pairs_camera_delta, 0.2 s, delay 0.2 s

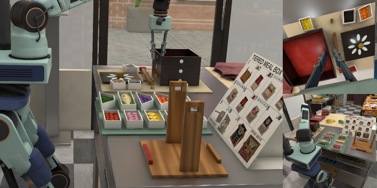R 77 -184 2210, -5 96 29, -98 0 -19, 28. Base. Camera 578, 5 -96 -28

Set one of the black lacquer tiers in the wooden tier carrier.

position x=+0 y=-1 z=-1 rotation rx=+0.1 ry=+0.0 rz=-0.1 grip=-28 | base forward=+0 left=+0 turn_left=+0.0
